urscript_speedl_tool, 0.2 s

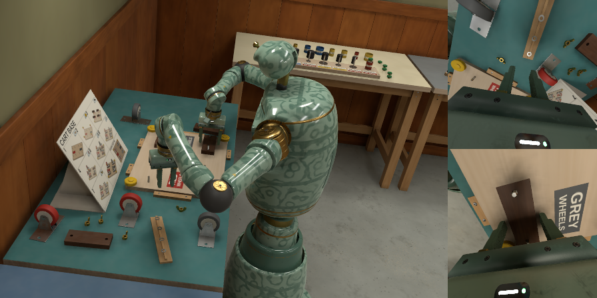R 57 1026 1812, -1 100 -1, -100 -1 6, 68. L -86 915 1305, 0 100 0, -95 1 -30, 31. Base. Camera 1073, 6 50 86, 99 -12 0

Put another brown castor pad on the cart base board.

speedl(in_tool([-0.052, 0.003, -0.101, 0.00, 0.00, 0.55]), a=5) # right
rq_move(97) # right
speedl(in_tool([0.000, 0.000, 0.000, 0.00, 0.00, 0.00]), a=5) # left
rq_move(184) # left
set_base([0.000, 0.000, 0.00])
